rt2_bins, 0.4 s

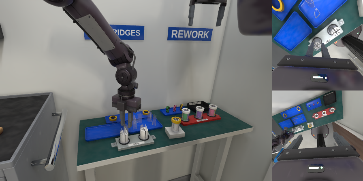R 444 30 496, 0 0 -100, 0 -100 0, 110. L 331 361 91, -2 1 -100, -53 -85 0, 25. Base. Camera -216 367 439, 94 -8 -34, -8 -100 2

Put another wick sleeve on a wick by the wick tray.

0 128 128 128 128 128 128 0 128 128 121 130 130 128 203 128 128 128
